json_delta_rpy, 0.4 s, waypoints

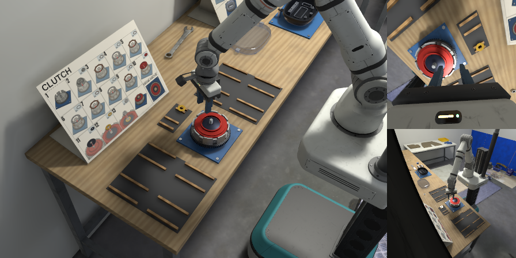R 519 215 113, 1 1 -100, 90 -43 0, 40. Base. Camera 43 1013 1118, 34 -53 -77, -83 -56 2

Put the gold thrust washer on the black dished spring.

{"arm": {"position": {"x": 95.9, "y": -21.2, "z": -61.6}, "rotation": {"roll": -0.5, "pitch": -0.3, "yaw": 11.9}}, "base": {"forward": 0.1, "left": 0.0, "turn_left": 0.0}}
